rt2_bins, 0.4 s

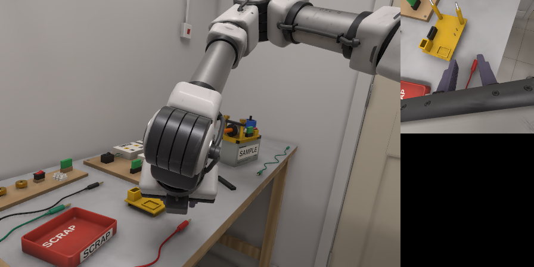R 609 35 848, 36 -63 -69, -87 -50 0, 36. Base. Camera 377 411 1079, 46 -86 -23, -86 -49 10

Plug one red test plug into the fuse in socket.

0 128 124 110 126 127 128 173 128 128 128
